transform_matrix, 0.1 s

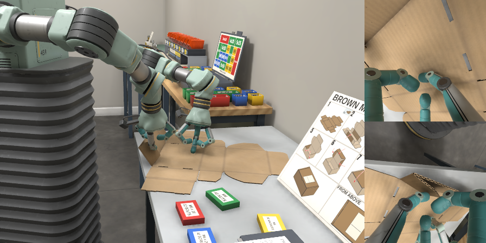R 452 -33 52, -3 34 -94, 1 94 34, 10, tips 0 1 146, 17 10 108, -16 10 108. L 568 65 10, -12 -26 -96, -3 97 -25, 13, tips 0 -6 142, 17 -10 109, -16 -9 108. Base. Camera 703 -1127 478, -14 95 -29, 99 15 2
right matrix: -1.000 0.007 -0.026 0.452 -0.002 0.940 0.341 -0.033 0.027 0.341 -0.940 0.052; gripper: 0.010; thumb: 0.000 0.001 0.146; index: 0.017 0.010 0.108; middle: -0.016 0.010 0.108
left matrix: -0.992 -0.029 -0.120 0.568 0.003 0.967 -0.256 0.065 0.123 -0.255 -0.959 0.010; gripper: 0.013; thumb: 0.000 -0.006 0.142; index: 0.017 -0.010 0.109; middle: -0.016 -0.009 0.108
base: 0.000 0.000 0.000

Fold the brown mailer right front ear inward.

right matrix: -1.000 0.008 -0.029 0.441 -0.002 0.940 0.342 -0.029 0.030 0.342 -0.939 0.039
left matrix: -0.990 -0.032 -0.139 0.562 0.001 0.974 -0.226 0.068 0.143 -0.224 -0.964 -0.011; gripper: 0.033; thumb: 0.000 0.036 0.157
